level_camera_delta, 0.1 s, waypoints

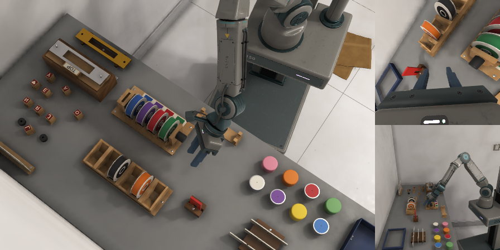R 30 1319 436, -44 80 -41, -17 38 91, 44. Camera 1437, 1 93 38, 100 -1 0

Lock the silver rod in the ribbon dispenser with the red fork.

R508494468509475511512
